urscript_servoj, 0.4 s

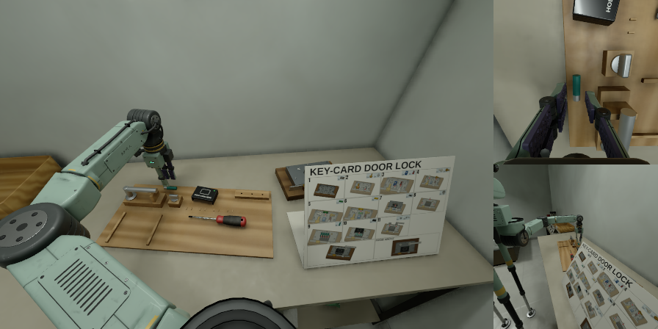R joints -63 93 88 78 -93 -93 85, 778 240 826, 0 0 -100, -98 19 0, 28. Torso joints 616. Base. Camera 239 -9 1353, 74 -8 -66, -10 -99 0
servoj([-1.0919, 1.6259, 1.5394, 1.3634, -1.6165, -1.6146, 1.4919])
rq_move(196)
set_torso([0.616])
set_base([0.000, 0.000, 0.0000])

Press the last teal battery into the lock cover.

servoj([-1.0925, 1.6133, 1.5467, 1.3665, -1.6038, -1.6048, 1.4828])
